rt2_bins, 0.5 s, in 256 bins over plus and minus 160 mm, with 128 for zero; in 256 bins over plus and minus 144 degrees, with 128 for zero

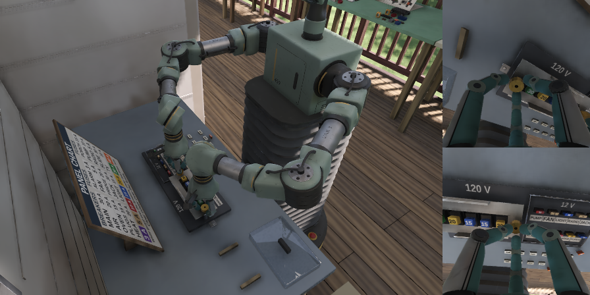R 526 -21 98, -1 0 -100, -34 -94 0, 14, tips 0 -15 147, 13 8 147, -13 7 147. L 511 168 79, 1 0 -100, 90 -43 1, 29, tips 0 23 146, 20 -11 147, -20 -11 147. Base. Camera 726 704 901, -33 -64 -69, -89 46 -1

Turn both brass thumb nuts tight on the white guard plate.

0 128 128 128 128 128 128 230 128 128 128 128 128 128 128 128 128 128 128 142 128 128 128 201 128 128 128 128 128 128 128 128 128 128 128 128
